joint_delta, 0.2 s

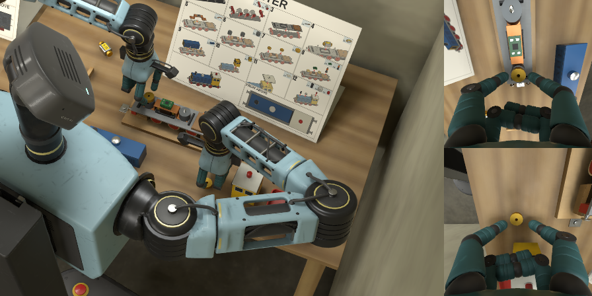R joints 87 56 -104 130 78 -78 65, 352 -171 42, 0 0 -100, 98 17 0, 32, tips 19 -24 131, 19 24 131, -19 -19 81, -19 12 105. L joints 105 30 -111 107 -81 74 -103, 430 78 99, 0 0 -100, -100 -7 0, 29, tips 19 23 131, 19 -22 131, -19 19 81, -19 -12 105. Torso joints 677. Base. Camera -388 -540 1459, 48 24 -84, 52 -85 6

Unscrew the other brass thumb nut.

R501500501501501499500501i500501500m500498504r500509487 L483490507469495503104501t500501500i500500500m500501504r500491487 B500500500
